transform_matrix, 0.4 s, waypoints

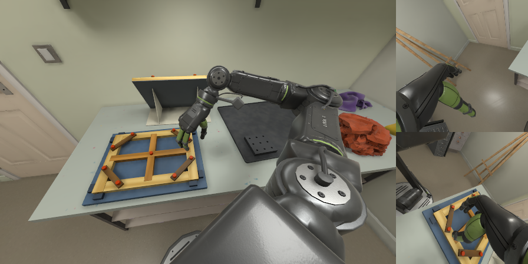R 338 -235 187, 0 -1 -100, 1 100 -1, 60, tips 15 10 124, 24 84 125, 6 84 125, -10 40 66, -21 39 59. L 297 449 421, 0 0 -100, -82 -57 0, 96, tips 15 12 123, 21 -106 124, 4 -106 125, -13 -107 122, -28 -104 102. Base. Head -38 45. Camera 84 -50 549, 55 -44 -71, -62 -78 0
right matrix: -1.000 0.007 -0.003 0.338 0.007 1.000 -0.006 -0.235 0.003 -0.006 -1.000 0.187; gripper: 0.060; thumb: 0.015 0.010 0.124; index: 0.024 0.084 0.125; middle: 0.006 0.084 0.125; ring: -0.010 0.040 0.066; little: -0.021 0.039 0.059
left matrix: 0.575 -0.818 0.002 0.297 -0.818 -0.575 -0.004 0.449 0.005 0.001 -1.000 0.421; gripper: 0.096; thumb: 0.015 0.012 0.123; index: 0.021 -0.106 0.124; middle: 0.004 -0.106 0.125; ring: -0.013 -0.107 0.122; little: -0.028 -0.104 0.102
base: 0.000 0.000 0.000
head: -0.670 0.786

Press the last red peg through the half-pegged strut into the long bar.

done
